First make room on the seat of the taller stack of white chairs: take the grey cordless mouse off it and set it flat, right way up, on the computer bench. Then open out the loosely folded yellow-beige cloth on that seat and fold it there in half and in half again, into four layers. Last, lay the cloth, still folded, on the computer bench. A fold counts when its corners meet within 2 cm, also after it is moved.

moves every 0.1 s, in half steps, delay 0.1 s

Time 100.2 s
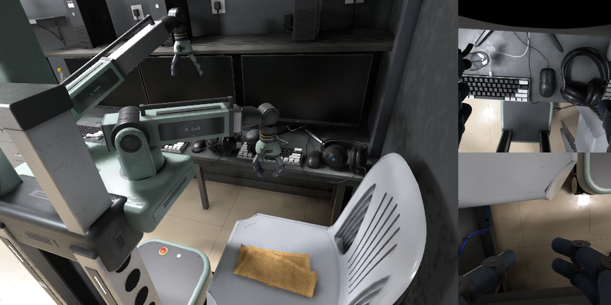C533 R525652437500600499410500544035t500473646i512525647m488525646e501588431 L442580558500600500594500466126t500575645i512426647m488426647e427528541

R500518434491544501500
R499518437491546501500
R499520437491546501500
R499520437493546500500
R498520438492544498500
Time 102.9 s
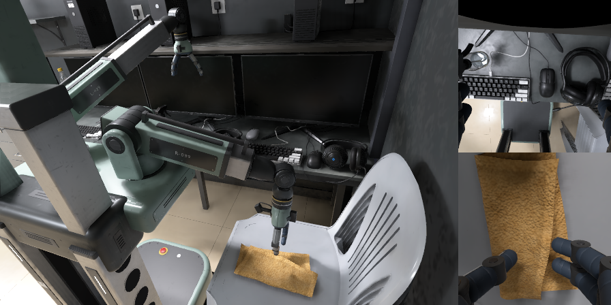C533 R525674376491597478536524590035t500473646i512525647m488525646e506607394 L442580558500600500594500466126t500575645i512426647m488426647e427528541

R499498503
hold
R499498503
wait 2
R499520498500506500500
R498542497500512500500
R497558495500514500500
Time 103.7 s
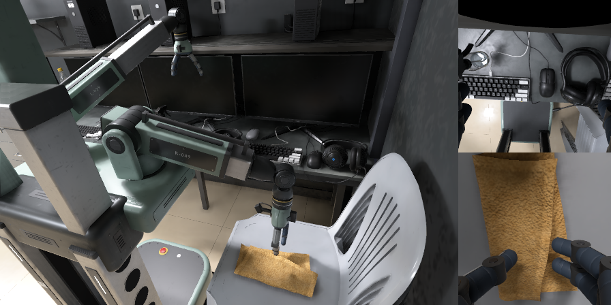C533 R525676376491597478538524590035t500473646i512525647m488525646e507608394 L442580558500600500594500466126t500575645i512426647m488426647e427528541

R497556495500512500500
R498546497500508500500
R499534498
R500520500
hold
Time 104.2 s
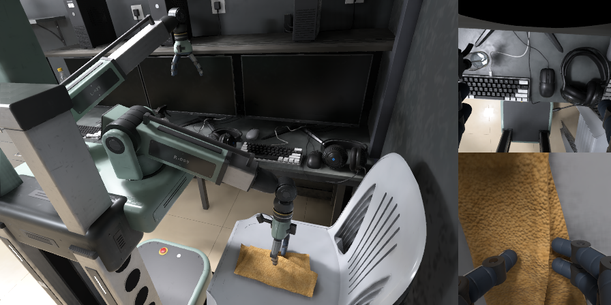C533 R524687375489597479544524587035t500473646i512525647m488525646e508617393 L442580558500600500594500466126t500575645i512426647m488426647e427528541

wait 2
R498502501
hold
R498504501
Rm500501501
Ri500502500
hold
Rm500502501
R499502503
R503502517505502497500i500503501m500503501
R508504533512506493500
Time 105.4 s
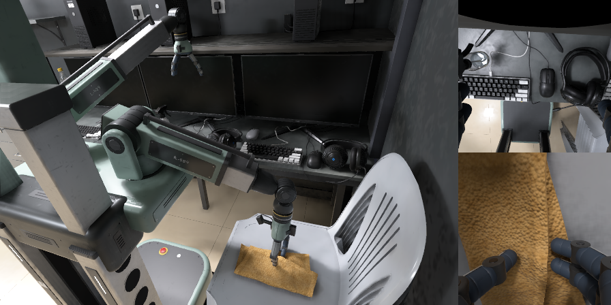C533 R524688375489597479544523587034t500473646i512524646m488524646e508618393 L442580558500600500594500466126t500575645i512426647m488426647e427528541

R511504545517508490500m500504501
R514506550517508490500
R512504551515508491500i500504502m500505502
R513504553512508493500
R513504553509508495500
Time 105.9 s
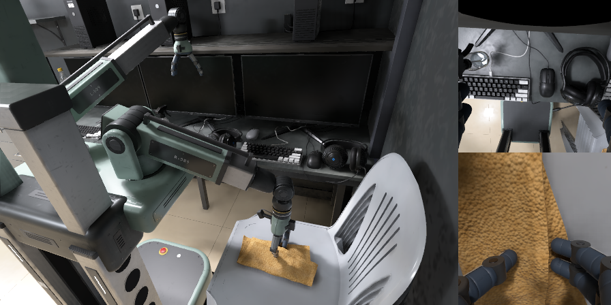C533 R527689385495599491550510586034t500473646i512525646m488524647e507618394 L442580558500600500594500466126t500575645i512426647m488426647e427528541

R514504554506508499500m500505501
R514504554503506501500
R514504554500506500500
R514504554500508500500
R514504550502508499500
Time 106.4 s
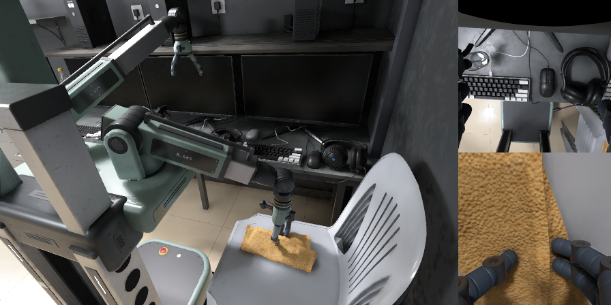C533 R530689397497600494555507583035t500473646i512525647m488526647e509618403 L442580558500600500594500466126t500575645i512426647m488426647e427528541

R509502534509506495500i500504501
R504500518514502492500
R499500505512500493500
Rm500502500
Ri500502500
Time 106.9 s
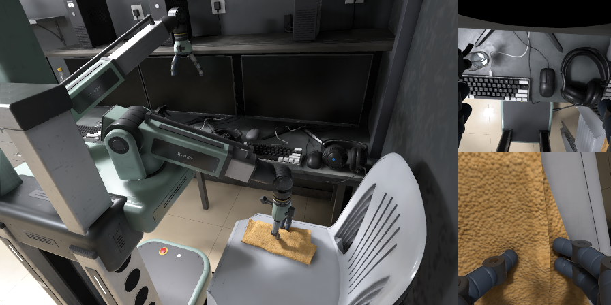C533 R531689402500600500557499582037t500474646i512527647m488528647e508618404 L442580558500600500594500466126t500575645i512426647m488426647e427528541

Rm500500499
Rm500498500
Rt500505500i500495500m500494500
R499500498i500494500
R495500496t500505500i500494500m500494500
R494500494502500499500t500505500i500493499m500494499
R494500494t500505500i500493499m500494499
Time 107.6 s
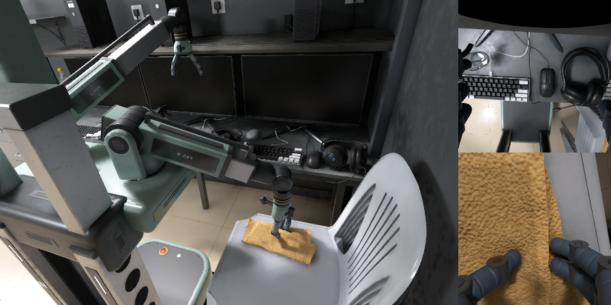C533 R531689402500600501557499582028t500478645i512523647m488523647e508618403 L442580558500600500594500466126t500575645i512426647m488426647e427528541

R494500494t500505500m500494499
R494500494t500505500i500495500m500495500
R494500494t500504500i500495500m500496500
R494500494t500504500m500496500
R494500494t500504500i500495500m500495500
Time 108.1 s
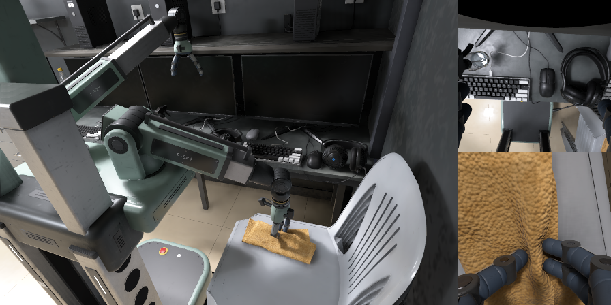C533 R530689400501600501557498582012t500486645i512515647m488516646e506617401 L442580558500600500594500466126t500575645i512426647m488426647e427528541

R494498494t500504500i500495500
R496498493t500504501i500495500m500495500
R496498493t500504501i500494500m500495500
R496500493t500504500i500493499m500494500
R494500494t500501500i500492499m500494500
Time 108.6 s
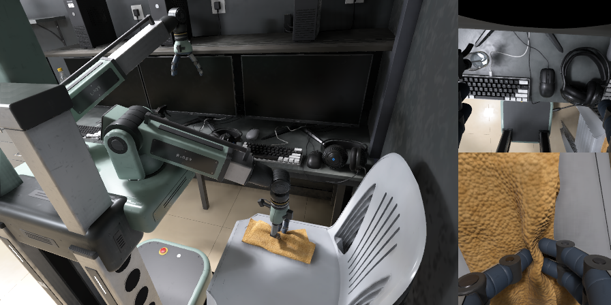C533 R529689399501600502557498582005t500490646i512512648m488512647e506617401 L442580558500600500594500466126t500575645i512426647m488426647e427528541

Rt500501499i500496498m500492499
Rm500491498
Rm500491498
Ri500496498m500496498
Rt500509496i500491497m500492496
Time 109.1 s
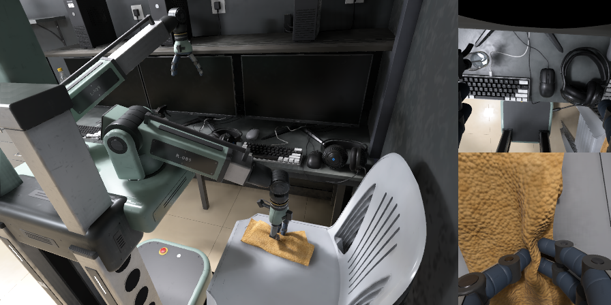C533 R528689398501600501557498582002t500489646i512509647m488508648e505617400 L442580558500600500594500466126t500575645i512426647m488426647e427528541

Rt500515494i500487495m500488494
Rt500518491i500484493m500484492
Rm500485493
R500500500
Rt500517492
R501500502t500511495i500492496m500492496
R502500503t500499498i500502498m500503498
R503500505t500491500i500510499m500511499
R503500505498500501500t500490500i500510499m500512499
R503500505t500489501i500510500m500512500
R503500505t500491501i500505501m500505501
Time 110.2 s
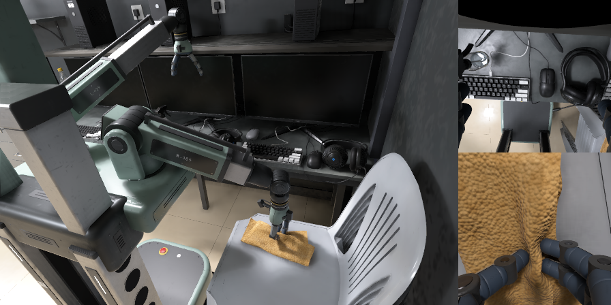C533 R529689399500600501557499582017t500483645i512517646m488517646e506617401 L442580558500600500594500466126t500575645i512426647m488426647e427528541

R503500505498500501500i500501501
R504500507t500498500i500501500
R502500508498500501500t500505499i500497499m500497499
R502500508t500510498i500495498m500495498
Rt500512497i500493498m500493498
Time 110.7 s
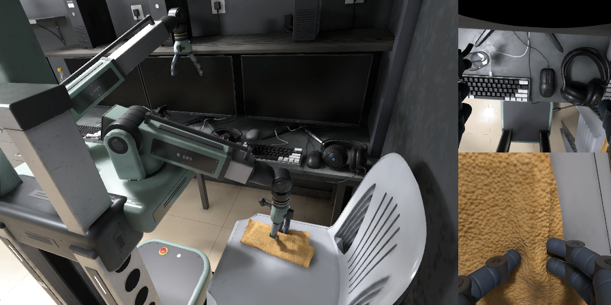C533 R530689400500600500557500582025t500478645i512520646m488520647e507618402 L442580558500600500594500466126t500575645i512426647m488426647e427528541

hold
Rt500503499m500497499
Rt500500501i500499501m500499500
Rt500498502i500501501m500501501
R500498500498500501500t500497502m500502501
R502498503493500504500t500495502i500504501m500504501
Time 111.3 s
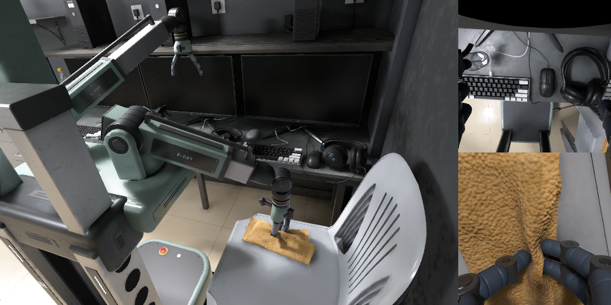C533 R530689400500600500557501582010t500487644i512514645m488514645e507618403 L442580558500600500594500466126t500575645i512426647m488426647e427528541

R503496505488500507500t500489501i500509501m500508501
R504496507485500509500t500486501i500512501m500511501
R505496509484500512500t500487501m500510501
R506496510487500510500i500508500m500509500
R506496510491500508500t500497500i500506500m500507500
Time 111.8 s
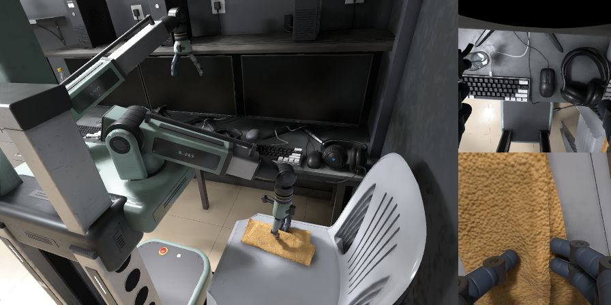C533 R531689401493599490557512582034t500473645i512524646m488524647e511618407 L442580558500600500594500466126t500575645i512426647m488426647e427528541

R506498510
R506498510t500501500
R507500512
R506500510502500496500i500502501
R504502507509500492500i500501501
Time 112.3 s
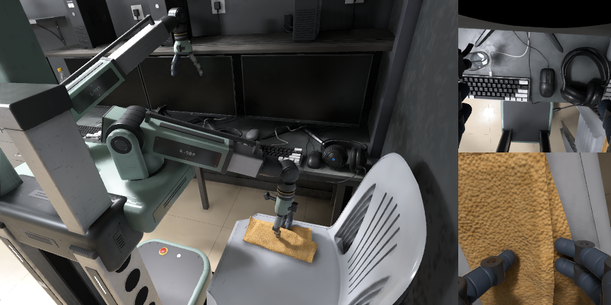C533 R532688403491599488556515581039t500472646i512528646m488528646e514618411 L442580558500600500594500466126t500575645i512426647m488426647e427528541

R501502502514500489500
R499502498513500490500m500501501
Ri500501501
Rm500500501
Ri500500501m500499501
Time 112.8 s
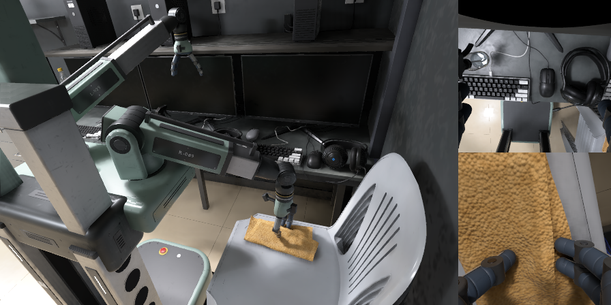C533 R533689404497600495557506582040t500472646i512529647m488529647e511618408 L442580558500600500594500466126t500575645i512426647m488426647e427528541

hold
Ri500499500m500499500
R500500504t500507498i500494498m500494498
R504502507t500513496i500489497m500490497
R506500510t500517494i500486496m500487496
R506500510t500514496i500489497m500489497
R506498510t500510497i500491498m500491498
